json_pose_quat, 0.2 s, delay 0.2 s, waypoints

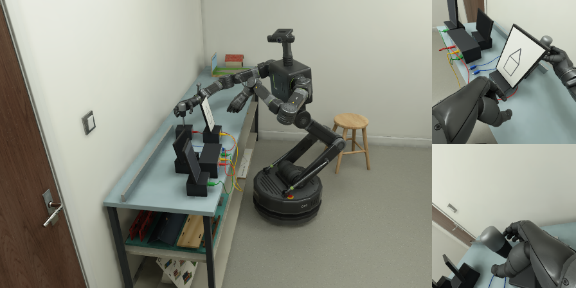R 763 34 173, 37 89 -26, 92 -39 0, 70, tips 15 4 124, 21 90 125, 4 90 125, -13 90 121, -28 93 108. L 485 97 172, 22 -66 -72, -76 -58 29, 11, tips 15 -28 125, 15 -65 125, 6 -44 75, -10 -40 66, -21 -39 60. Base. Camera 1204 2104 1078, -26 -84 -47, -95 32 -5
{"right": {"position": [0.763, 0.034, 0.173], "rotation": [0.337, -0.661, -0.439, -0.507], "gripper": 0.070, "thumb": [0.015, 0.004, 0.124], "index": [0.021, 0.090, 0.125], "middle": [0.004, 0.090, 0.125], "ring": [-0.013, 0.090, 0.121], "little": [-0.028, 0.093, 0.108]}, "left": {"position": [0.485, 0.097, 0.172], "rotation": [0.278, 0.854, -0.362, 0.250], "gripper": 0.011, "thumb": [0.015, -0.028, 0.125], "index": [0.015, -0.065, 0.125], "middle": [0.006, -0.044, 0.075], "ring": [-0.010, -0.040, 0.066], "little": [-0.021, -0.039, 0.060]}, "base": [0.000, 0.000, 0.000]}

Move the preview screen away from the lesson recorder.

{"right": {"position": [0.763, 0.033, 0.173], "rotation": [0.335, -0.662, -0.439, -0.507], "gripper": 0.064, "thumb": [0.015, 0.009, 0.124], "index": [0.021, 0.084, 0.125], "middle": [0.004, 0.085, 0.125], "ring": [-0.013, 0.085, 0.121], "little": [-0.028, 0.090, 0.108]}, "left": {"position": [0.485, 0.096, 0.173], "rotation": [0.276, 0.852, -0.365, 0.255], "index": [0.015, -0.065, 0.126], "middle": [0.007, -0.044, 0.076]}}
